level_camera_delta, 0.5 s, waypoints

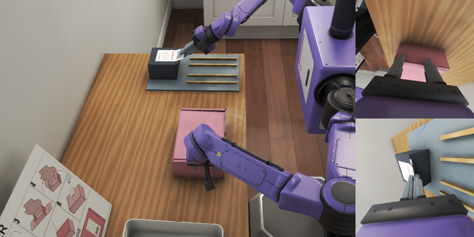R -39 883 1319, -81 58 8, 58 81 -6, 4. L 19 898 756, 4 90 43, -100 0 10, 54. Base. Camera 980, -5 68 73, 100 7 0

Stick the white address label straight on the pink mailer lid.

R493470498499500498496 L500506500499500500501 B500500500
